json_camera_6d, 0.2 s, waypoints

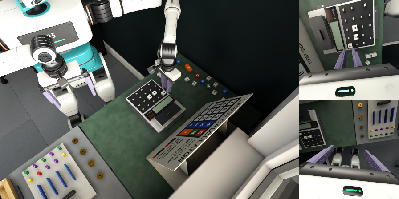R -287 -6 778, 3 52 85, -91 37 -19, 128. L 85 -58 1012, 4 52 85, -63 -65 43, 23. Base. Camera 905, -3 -52 -85
{"right": {"position": [-0.287, -0.006, 0.778], "rotation": [0.410, 0.771, -0.488, -0.912, 0.366, -0.187], "gripper": 0.128}, "left": {"position": [0.085, -0.058, 1.012], "rotation": [-0.777, 0.551, -0.305, -0.629, -0.649, 0.428], "gripper": 0.023}, "base": [0.000, 0.000, 0.000]}

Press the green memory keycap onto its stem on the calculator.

{"right": {"position": [-0.287, -0.006, 0.778], "rotation": [0.410, 0.771, -0.488, -0.912, 0.366, -0.188], "gripper": 0.128}, "left": {"position": [0.180, -0.077, 1.019], "rotation": [-0.917, 0.355, -0.184, -0.398, -0.772, 0.495], "gripper": 0.031}, "base": [0.000, 0.000, 0.000]}
